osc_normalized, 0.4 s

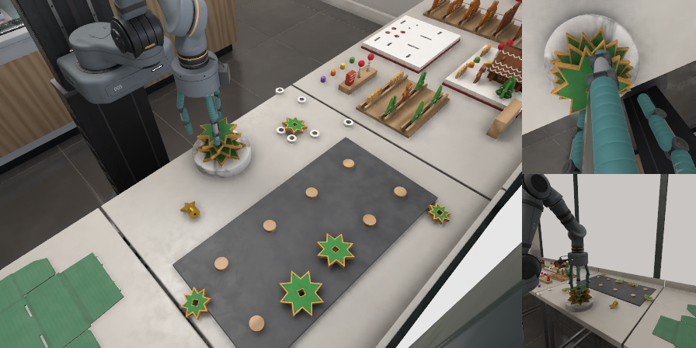R 458 58 103, 0 0 -100, 29 -96 0, 80. Base. Camera 1048 -294 725, -48 42 -77, 69 72 -3

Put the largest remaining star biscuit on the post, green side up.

[0.000, 0.000, -0.003, 0.000, 0.000, 0.000, -0.49, 0.000, 0.000, 0.000]
